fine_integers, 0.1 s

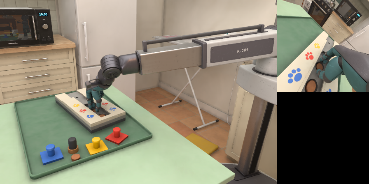R 779 -196 50, 0 0 -100, 36 -93 0, 29, tips 15 27 121, 23 71 124, 7 71 123, -8 29 64, -17 31 56. Camera 886 647 470, -31 -87 -38, -94 33 2
77910,-19613,5039,-30887,-5690,15,2930,1535,2663,12128,2329,7080,12367,690,7106,12260,-762,2854,6432,-1701,3106,5610

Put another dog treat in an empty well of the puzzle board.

77949,-19564,5592,-30875,-5758,12,3151,1537,2450,12127,2329,7340,12315,690,7450,12260,-775,2855,6548,-1694,3113,5639
